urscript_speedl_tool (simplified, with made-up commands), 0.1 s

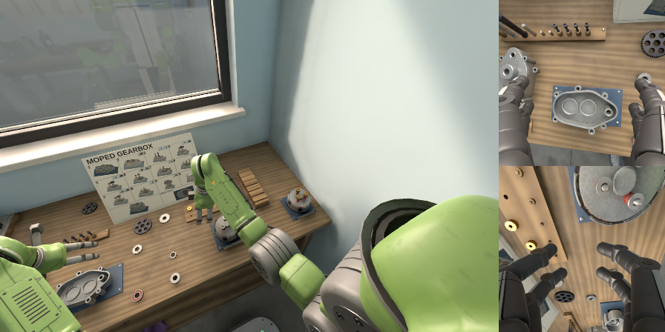R -181 665 385, -20 98 -6, 26 -1 -97, 49, tips 18 -38 147, 18 27 147, -18 27 147, -18 -29 147. L -553 608 196, -29 91 30, 89 15 43, 126, tips 18 74 147, 18 -74 147, -18 -74 147, -18 74 147. Base. Camera 773, 0 72 70, 100 0 0

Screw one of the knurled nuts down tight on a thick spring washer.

right: speedl(in_tool([-0.050, -0.066, 0.041, 0.06, -0.10, 0.24]), a=5)
right: rq_move(188)
right: set_thumb([0.000, 0.034, 0.000])
right: set_index([0.000, -0.022, 0.000])
right: set_middle([0.000, -0.027, 0.000])
right: set_ring([0.000, 0.000, 0.000])
left: speedl(in_tool([0.000, 0.000, 0.000, 0.00, 0.00, 0.00]), a=5)
left: rq_move(0)
left: set_thumb([0.000, 0.000, 0.000])
left: set_index([0.000, 0.000, 0.000])
left: set_middle([0.000, 0.000, 0.000])
left: set_ring([0.000, 0.000, 0.000])
set_base([0.000, 0.000, 0.00])
